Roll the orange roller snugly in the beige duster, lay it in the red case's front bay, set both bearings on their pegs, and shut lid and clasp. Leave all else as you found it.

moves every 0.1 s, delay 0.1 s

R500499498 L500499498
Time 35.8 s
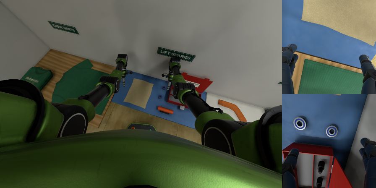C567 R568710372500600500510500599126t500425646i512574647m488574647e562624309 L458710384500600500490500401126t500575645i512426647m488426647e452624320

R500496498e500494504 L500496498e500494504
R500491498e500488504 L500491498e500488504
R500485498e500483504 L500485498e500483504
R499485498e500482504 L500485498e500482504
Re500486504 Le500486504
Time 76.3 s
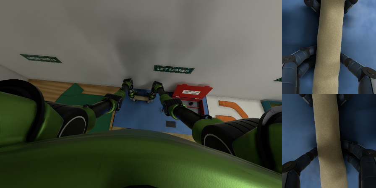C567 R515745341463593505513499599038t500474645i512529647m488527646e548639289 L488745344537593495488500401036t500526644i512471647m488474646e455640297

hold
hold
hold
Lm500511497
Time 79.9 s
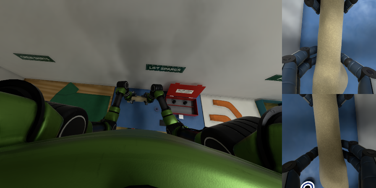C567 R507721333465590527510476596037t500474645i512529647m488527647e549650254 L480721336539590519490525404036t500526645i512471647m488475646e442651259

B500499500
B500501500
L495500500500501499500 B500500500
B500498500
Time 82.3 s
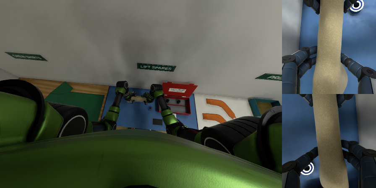C567 R509721333465590526510476596037t500474645i512529647m488527647e553650253 L482721336540590519490524404036t500526645i512471647m488475646e446651259

B500489500
B499489500
B499489500
B499489500
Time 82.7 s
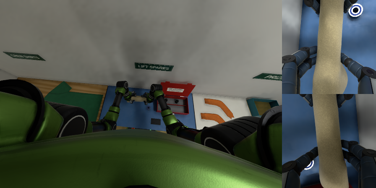C567 R509721333465590526510476596037t500474645i512529647m488527647e553650253 L482721336540590519490524404036t500526645i512471647m488475646e446651259

B500489500
B500489499
B499489500
B499489500
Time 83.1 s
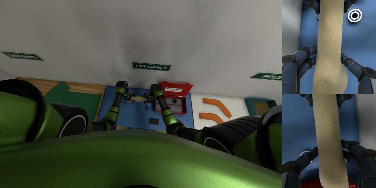C567 R509721333465590526510476596037t500474645i512529647m488527647e553650253 L482721336540590519490524404036t500526645i512471647m488475646e446651259

B499489500
B500489500
B500490500
B499490500
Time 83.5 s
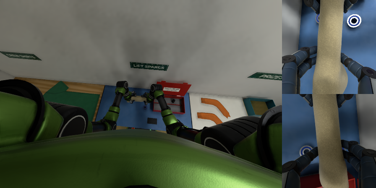C567 R509721333465590526510476596037t500474645i512529647m488527647e553650254 L482721336540590519490525404036t500526645i512471647m488475646e446651259

B499490500
B499491500
B500492500
B500492500
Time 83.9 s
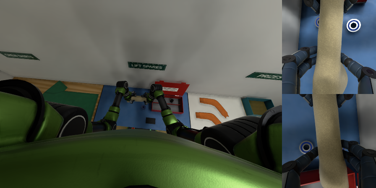C567 R509721333465590526510476596037t500474645i512529647m488527647e552650254 L482721336540590519490525404036t500526645i512471647m488475646e446651259

B500492500
B499492500
B499493500
B500494500
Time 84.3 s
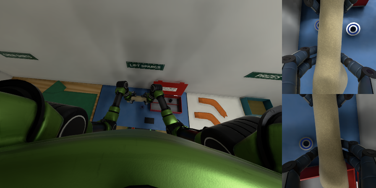C567 R509721333465590526510476596037t500474645i512529647m488527647e553650253 L482721336540590519490524404036t500526645i512471647m488475646e446651259

B500494500
B500494500
B499495500
B500496500
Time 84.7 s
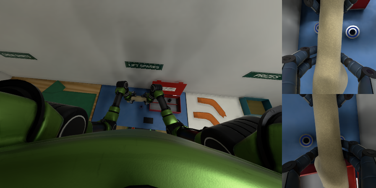C567 R509721333465590526510476596037t500474645i512529647m488527647e553650254 L482721336540590519490525404036t500526645i512471647m488475646e446651259

B500497500
B500498500
B499498500
hold
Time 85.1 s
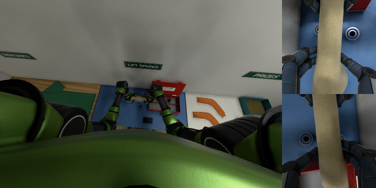C567 R509721333465590526510476596037t500474645i512529647m488527647e553650253 L482721336540590519490525404036t500526645i512471647m488475646e446651259

hold
B500496500
B500485500
B499471500
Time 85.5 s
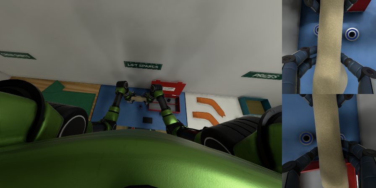C567 R510721333466590526510476596037t500474645i512529647m488527647e555650253 L483721336540590519490525404036t500526645i512471647m488475646e448651259

B498461500
B497461500
B498470499
B499485499
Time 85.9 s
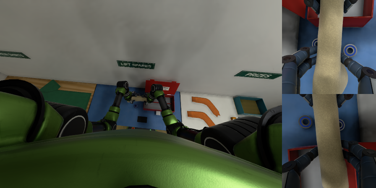C567 R509721333465590526510476596037t500474645i512529647m488527647e550650253 L482721336539590519489525404036t500526645i512471647m488475646e443651259

hold
hold
B500501501
B500499500
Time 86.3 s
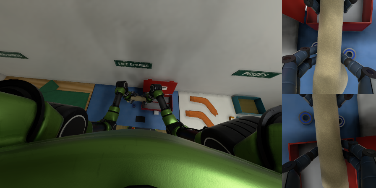C567 R510721333466590526510476596037t500474645i512529647m488527647e555650253 L482721336540590518490524404036t500526645i512471647m488475646e448651258

B500497500
B500495500
B499494500
B499495500
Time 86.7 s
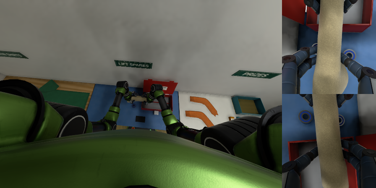C567 R509721333465590526510476596037t500474645i512529647m488527647e552650254 L481721336539590519490525404036t500526645i512471647m488475646e445651259

B500495500
B500495500
B500494500
B500493500
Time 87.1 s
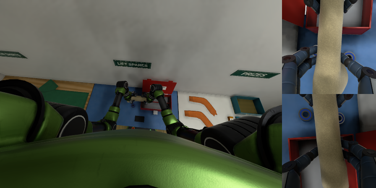C567 R510721333466590526510476596037t500474645i512529647m488527647e553650253 L482721336540590519490524404036t500526645i512471647m488475646e447651259

B500492500
B499492500
B499491500
B499491500
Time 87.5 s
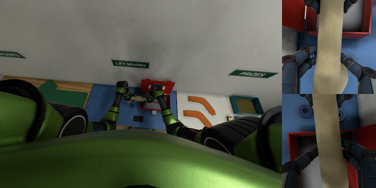C567 R509721333465590526510476596037t500474645i512529647m488527647e552650253 L482721336540590519490525404036t500526645i512471647m488475646e445651259

B500491500
B500491500
B499490500
B499490500
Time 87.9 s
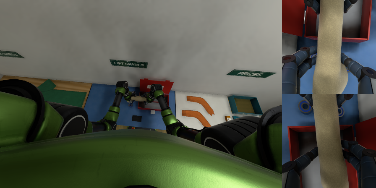C567 R509721333465590526510476596037t500474645i512529647m488527647e553650253 L482721336540590519490524404036t500526645i512471647m488475646e447651259

B499489500
B500489500
B499489500
B499489500
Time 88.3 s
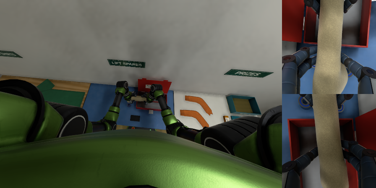C567 R509721333465590526510476596037t500474645i512529647m488527647e553650254 L482721336540590519490525404036t500526645i512471647m488475646e446651259

B499489500
B500489500
B500489500
B499489500
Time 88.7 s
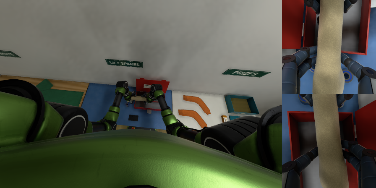C567 R509721333465590526510476596037t500474645i512529647m488527647e553650254 L482721336540590519490525404036t500526645i512471647m488475646e446651259

B499489500
B499489500
B500489500
B499489500
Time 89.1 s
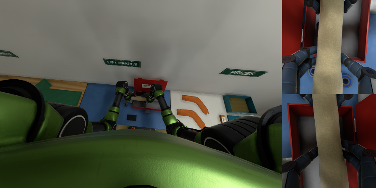C567 R509721333465590526510476596037t500474645i512529647m488527647e553650254 L482721336540590519490525404036t500526645i512471647m488475646e446651259

B499489500
B499489500
B500490500
B500490500
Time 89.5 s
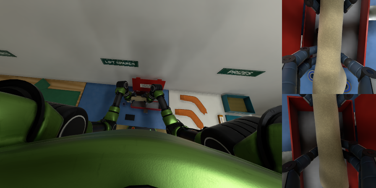C567 R509721333465590526510476596037t500474645i512529647m488527647e553650254 L482721336540590519490525404036t500526645i512471647m488475646e446651259

B500490500
B499491500
B499491500
B499491500
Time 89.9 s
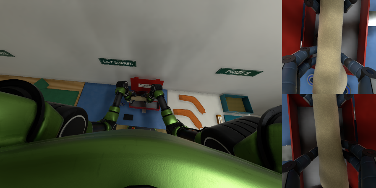C567 R509721333465590526510476596037t500474645i512529647m488527647e552650253 L482721336540590519490524404036t500526645i512471647m488475646e446651259

B500492500
B500493499
B500493499
B499493500
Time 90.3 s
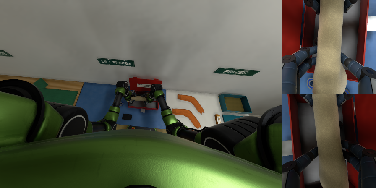C567 R509721333465590526510476596037t500474645i512529647m488527647e552650254 L482721336540590519490525404036t500526645i512471647m488475646e446651259

B499494501
B500495500
B500496500
B500496500
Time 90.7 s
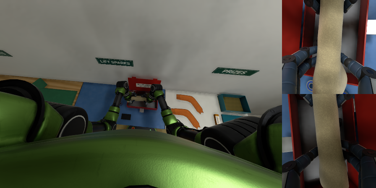C567 R509721333465590526510476596037t500474645i512529647m488527647e553650254 L482721336540590519490525404036t500526645i512471647m488475646e446651259

B500496500
B500497500
B500498500
hold
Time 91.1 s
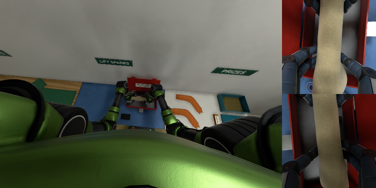C567 R509721333465590526510476596037t500474645i512529647m488527647e553650253 L482721336540590519490525404036t500526645i512471647m488475646e446651259

B500499500
B499498500
B499491500
B499482500
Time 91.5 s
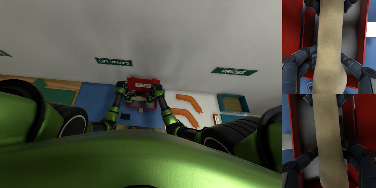C567 R510721333466590526510476596037t500474645i512529647m488527647e554650253 L482721336540590519490525404036t500526645i512471647m488475646e448651258

B499480500
hold
hold
hold
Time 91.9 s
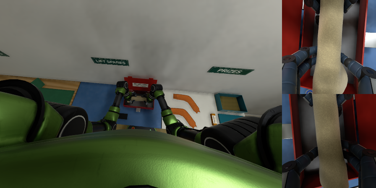C567 R508721333465590526510476596037t500474645i512529647m488527647e550650254 L480721336539590519489525404036t500526645i512471647m488475646e443651259

hold
hold
hold
hold
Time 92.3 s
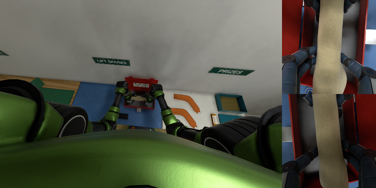C567 R510721333466590526510476596037t500474645i512529647m488527647e555650253 L483721336540590519490525404036t500526645i512471647m488475646e448651258

hold
hold
hold
hold
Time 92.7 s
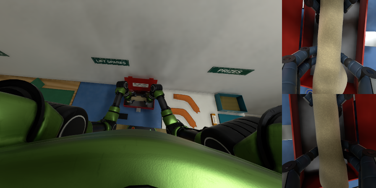C567 R509721333465590526510476596037t500474645i512529647m488527647e552650254 L481721336540590519490525404036t500526645i512471647m488475646e445651259

hold
hold
hold
hold
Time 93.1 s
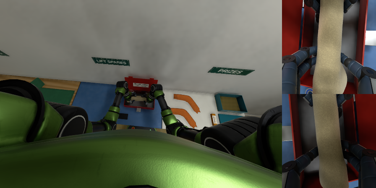C567 R509721333465590526510476596037t500474645i512529647m488527647e553650253 L482721336540590519490525404036t500526645i512471647m488475646e447651259

hold
hold
hold
hold
hold
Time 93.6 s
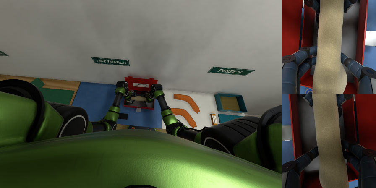C567 R509721333465590526510476596037t500474645i512529647m488527647e553650253 L482721336540590519490525404036t500526645i512471647m488475646e446651259

hold
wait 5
R500508499495500501500 L500508500495500501500
R499516500491500501500 L500518500490500501500
R499524500488499501500 L500525500488499501500
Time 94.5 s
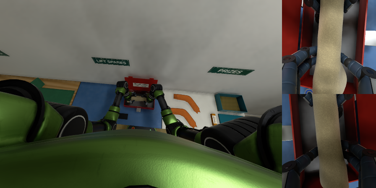C567 R509724333465591523510480597037t500474645i512529647m488527647e552650257 L482723336539591515490520403036t500526645i512471647m488475646e447651262

R499526500489499501500 L500527500489500501500
R499525498491500501500 L500525498491500501500
R499522495493500501500 L500522496493500501500
R499517493495500501500 L500518493495500501500
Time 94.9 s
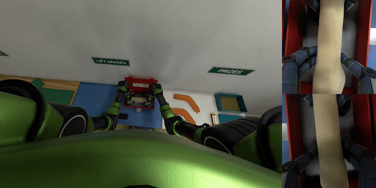C567 R509731332464592513510490599037t500474645i512529647m488527647e551649263 L482731335538592505490509401036t500526645i512471647m488475646e448650268

R499514492496500501500 L500514491496500501500
R499511491497500500500 L500512491497500501500
R499510492498500500500 L500510492
R499507494 L500507494498500500500
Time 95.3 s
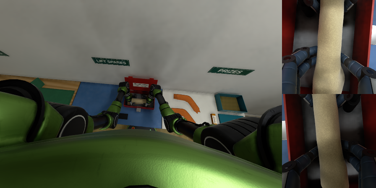C567 R509736330463593508510495599037t500474645i512529647m488527646e550648267 L481737333538593501490505401036t500526645i512471647m488475646e449649272

hold
hold
hold
L500499499
hold
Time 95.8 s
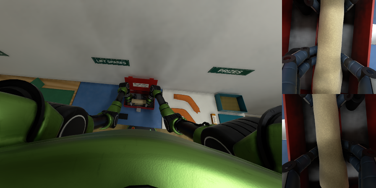C567 R509738329463593508510496599037t500474645i512529647m488527646e550648267 L481738332538593499490503401036t500526645i512471647m488475646e449649273

R500499499t500515495i500486496m500489497 Lt500487496i500513497m500509498
Rt500504499i500494498m500497499 Lt500496499i500505499m500501500
Rt500492500i500504499m500506500 Lt500507501i500496500m500492501
Rt500489501i500507500m500509500 Lt500511501i500492500m500489500
Rt500488500i500508500m500510500 Lt500511501i500491500m500489500
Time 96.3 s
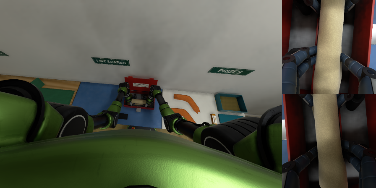C567 R509738329463593508510496599046t500468645i512532646m488529646e550648267 L481738332538593499490503401045t500532646i512468647m488471646e449649273

Rt500493500i500505500m500511500 L500500499t500507500i500495500m500488500
R500501498499500500500t500495500i500502500m500505500 Lt500506500m500489501
Rm500501500 Lm500494500
R501500497t500497500m500499500 Lm500501500
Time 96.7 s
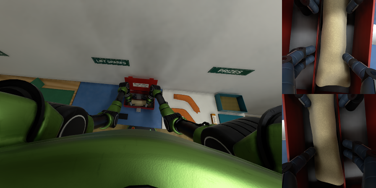C567 R508738330463593507510496599058t500463645i512537647m488538646e549648267 L481738332538593499490503401059t500538646i512463647m488461647e449649273

L500500497501500500500t500503499m500503500
Rm500499500
Lm500502500
R500500497 Lt500502500
hold
R500494497501500500500 L499494496501500500500
R500482497502500500500 L499482497502500500500
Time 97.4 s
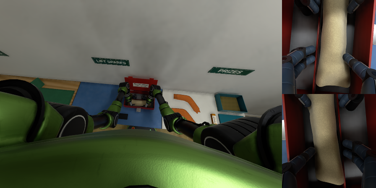C567 R509738330463593507510497599058t500462645i512537647m488537646e549648267 L481738332538593499490503401057t500538645i512463647m488463647e449649272

R500471498505500500500 L498470498506499499500
R501464499511500499500t500500501 L495462502512499499500
R507466499513500498500t500502500 L493466503512495499500t500499501
R517474498511500496500t500502500 L492477503507488500500t500498500
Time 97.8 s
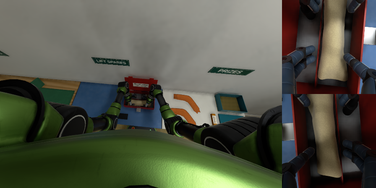C567 R509729330464592514510489599060t500460646i512537647m488537646e552650258 L480729333538592507491511401059t500540645i512463647m488463647e447650263

R530483496508500494500 L492489503500481500500t500498500
R544489495506501490500 L491496504496477500500
R554491494506501487500 L490498505495476500500
R562491492506502486500 L488499504495476500500
